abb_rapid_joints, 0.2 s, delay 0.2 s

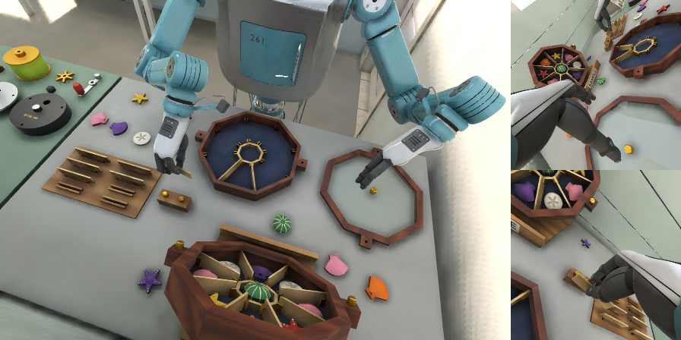R joints 61 15 -42 99 14 -102 51, 595 -121 99, 4 -1 -100, 98 -19 4, 0, tips 16 41 124, 21 55 126, 5 55 126. L joints 37 40 10 108 69 -105 -26, 480 354 132, 0 0 -100, -71 71 0, 96, tips 15 12 123, 21 -106 124, 4 -106 125. Torso joints 247. Base. Camera 885 115 629, -54 -8 -84, -26 96 7
T_ROB_R: MoveAbsJ [60.6,15.0,-42.4,99.4,13.7,-102.5,51.1], vmax, fine, tool0;
T_ROB_R: g_MoveTo 0.0;
T_ROB_R: Set_thumb [15.6,40.9,124.4];
T_ROB_R: Set_index [21.4,54.5,125.6];
T_ROB_R: Set_middle [4.8,54.6,125.7];
T_ROB_L: MoveAbsJ [37.4,40.5,10.1,108.3,68.8,-105.4,-26.1], vmax, fine, tool0;
T_ROB_L: g_MoveTo 96.0;
T_ROB_L: Set_thumb [15.2,12.0,123.1];
T_ROB_L: Set_index [21.2,-105.7,124.2];
T_ROB_L: Set_middle [4.1,-106.2,125.3];
Set_torso [247.2];
Set_base [0.0,0.0,0.0];

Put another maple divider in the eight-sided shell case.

T_ROB_R: MoveAbsJ [69.9,5.1,-62.8,98.0,16.0,-112.1,76.7], vmax, fine, tool0;
T_ROB_R: Set_thumb [17.2,58.4,117.3];
T_ROB_R: Set_index [20.3,43.5,121.3];
T_ROB_R: Set_middle [4.9,48.6,122.7];
T_ROB_L: MoveAbsJ [37.3,40.5,10.2,108.3,68.8,-105.4,-26.1], vmax, fine, tool0;
